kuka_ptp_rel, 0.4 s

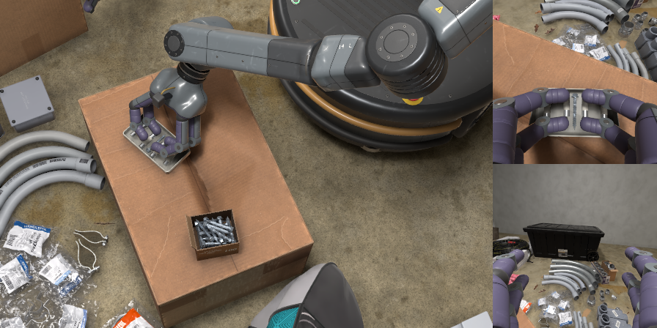R joints 27 98 -62 114 -85 -32 -106, 647 -363 614, 97 24 -7, 25 -97 8, 151, tips 22 -87 176, 22 87 176, -22 87 176, -22 -87 176. L joints 67 -2 -111 64 -148 60 7, 640 -142 248, 63 2 -78, 3 -100 0, 15, tips 22 18 156, 22 -17 156, -22 -17 156, -22 17 156. Torso joints 235. Camera 1048 426 1778, -31 -24 -92, -69 72 4

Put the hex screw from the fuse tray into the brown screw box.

R: PTP_REL {A1 0.00, A2 -0.05, A3 0.01, A4 -0.07, A5 -0.04, A6 0.04, A7 0.05}
L: PTP_REL {A1 -0.26, A2 -0.13, A3 0.32, A4 -0.97, A5 0.93, A6 -0.58, A7 -1.11}
L: GRIP(13.0)
L: SET_thumb({thumb_x 0.0, thumb_y -2.7, thumb_z 0.8})
L: SET_index({index_x 0.0, index_y 2.7, index_z 0.6})
L: SET_middle({middle_x 0.0, middle_y 1.7, middle_z 0.4})
L: SET_ring({ring_x 0.0, ring_y -1.8, ring_z 0.4})
